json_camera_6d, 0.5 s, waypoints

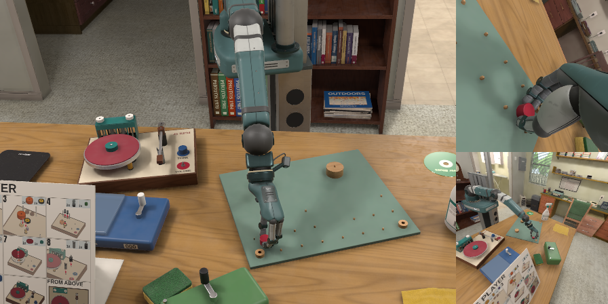R 91 206 1271, -14 85 51, 31 53 -79, 19, tips 16 30 124, 24 63 125, 7 65 126. Base. Camera 924, -6 -82 -57
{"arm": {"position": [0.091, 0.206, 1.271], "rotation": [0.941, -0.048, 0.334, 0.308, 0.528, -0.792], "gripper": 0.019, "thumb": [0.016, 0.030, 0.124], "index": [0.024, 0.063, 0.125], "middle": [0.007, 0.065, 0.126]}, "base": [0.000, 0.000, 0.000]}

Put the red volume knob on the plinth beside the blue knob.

{"arm": {"position": [0.088, 0.191, 1.265], "rotation": [0.941, -0.048, 0.334, 0.308, 0.528, -0.792], "gripper": 0.005, "thumb": [0.016, 0.038, 0.122], "index": [0.023, 0.061, 0.125], "middle": [0.006, 0.059, 0.124]}, "base": [0.000, 0.000, 0.000]}
